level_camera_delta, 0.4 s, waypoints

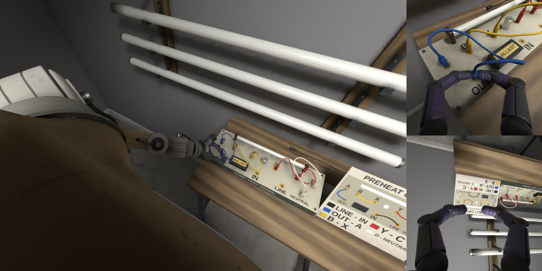R 479 437 -97, 23 76 60, -93 0 36, 25, tips 0 -21 130, 0 21 131. L 85 641 391, 75 61 26, 37 -5 -93, 6, tips 0 12 128, 0 -11 129. Base. Head 46 53. Camera 1448, 0 80 60, 100 0 0

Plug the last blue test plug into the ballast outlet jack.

R500500501500500500501i500500500 L500500500500500500509t500506501i500495501 B500500500
